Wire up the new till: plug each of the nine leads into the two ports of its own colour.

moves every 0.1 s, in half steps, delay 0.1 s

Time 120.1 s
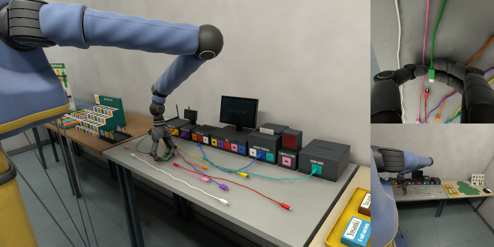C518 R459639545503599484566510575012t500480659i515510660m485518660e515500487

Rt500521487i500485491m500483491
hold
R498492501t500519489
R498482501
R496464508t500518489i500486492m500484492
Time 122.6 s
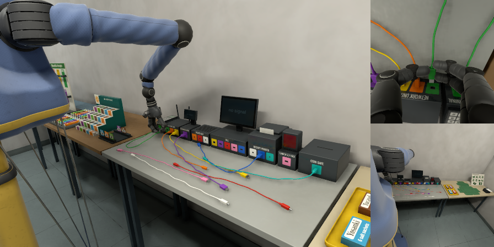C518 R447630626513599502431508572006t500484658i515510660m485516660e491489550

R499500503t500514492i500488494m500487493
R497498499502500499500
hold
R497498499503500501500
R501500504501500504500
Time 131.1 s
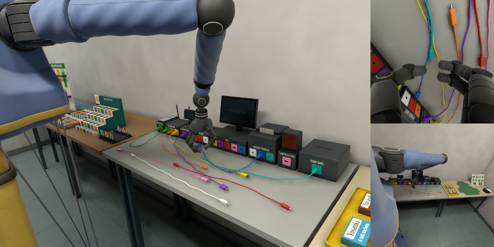C518 R508629540495599511406499466023t500477659i515522660m485522660e516481442

R502500495
hold
hold
hold
R491500516497500499500i500499499m500499499
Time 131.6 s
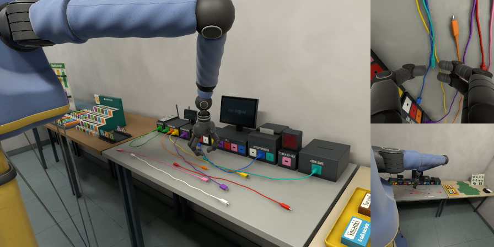C518 R510631537496599511406500466023t500477659i515522660m485522660e515482439

R482502537495498498500t500503499i500497499m500497499
R470504564492496496500t500501499i500499499m500499499
R465506577490496497500t500503498i500497499m500497499
R466514575492496496500t500500501i500501501m500500501e508512608
R474520557492498496500i500501501
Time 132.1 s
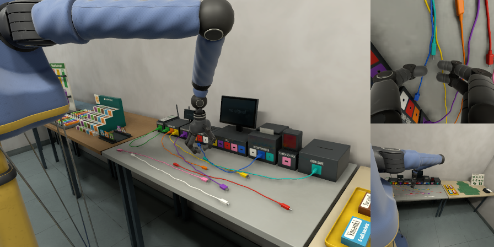C518 R506632549497600507407500464019t500479657i515520659m485520659e518484455

R483528530t500499501
R493532509
R500524487
R505510479
R511500466
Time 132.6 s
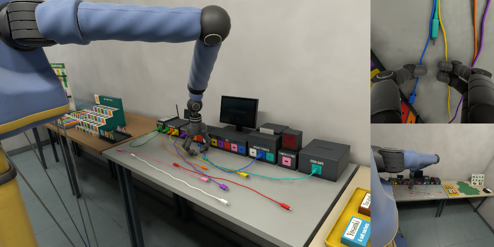C518 R503639556498600503407500463019t500478658i515520660m485520660e518488468

R514500458
R516500451t500499501
R516500451
R516500451e498492460
R514498452t500499501
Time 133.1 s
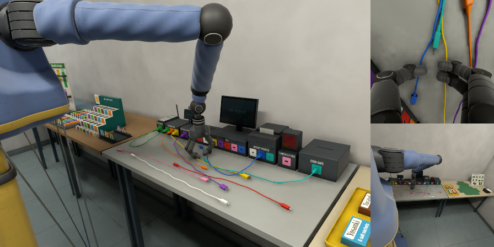C518 R506640546499600503407500463019t500478658i515520660m485520660e518487458

R516500451m500501499
R515500454503500501500t500499501
R511500466510500503500i500501501
R504502477513498506500
R503502484m500500501
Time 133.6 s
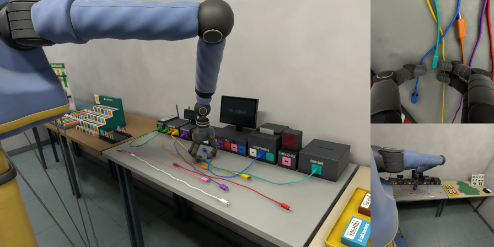C518 R510639537498600506407500463020t500478659i515520660m485521659e517485447

R500502489504500500500i500502501
R500502494502500499500
hold
hold
R500502487500490500500i500503502
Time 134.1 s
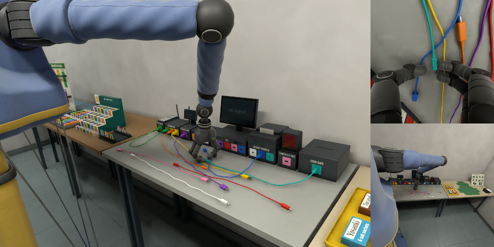C518 R511639536496599510407500463020t500478659i515520659m485521660e516485442

R502500482497482499500
R504500475497478499500
R505500473499480498500e494514479
R505502475499486498500e494518477
R503502480i500502502e496510482
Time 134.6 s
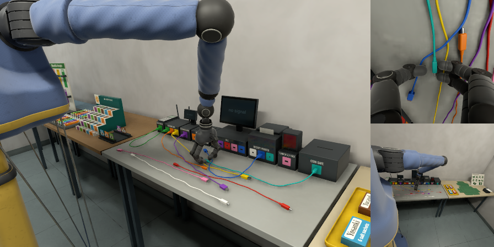C518 R512639533495600509413500451020t500478659i515521660m485521660e515486440

R501502487
hold
Rt500500499
hold
hold
R499500492497496499500i500503502
